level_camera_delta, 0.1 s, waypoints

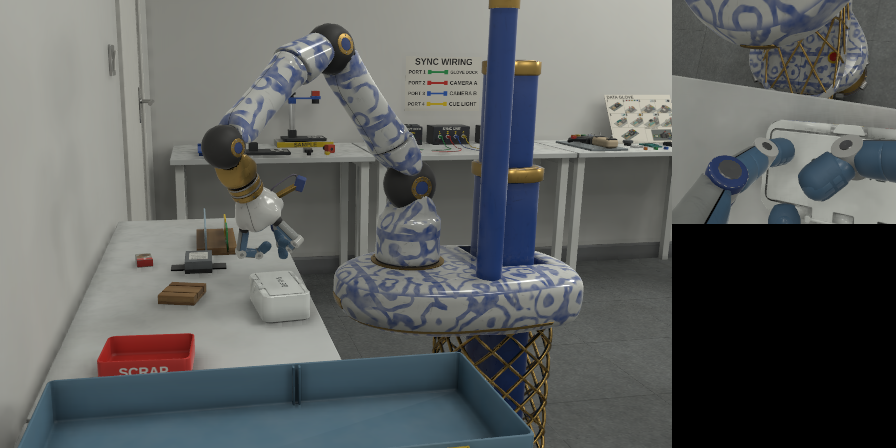R -99 356 1306, 35 84 41, -11 47 -87, 9, tips 0 0 147, 16 9 108, -16 9 108. Base. Camera 451, 0 22 97, 100 -1 0

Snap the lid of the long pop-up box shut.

R508482505486500514501t500500500i500500500m500500500 B500500500
